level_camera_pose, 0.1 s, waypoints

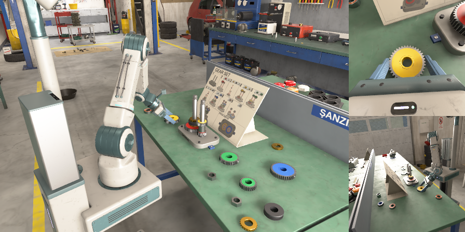R -27 627 1295, 69 71 12, 17 1 -99, 86. Base. Camera 644, -1 43 90, 100 2 0
R493657574569571512517501401086 B500500500

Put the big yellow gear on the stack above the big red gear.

R493652573570571512517500401075
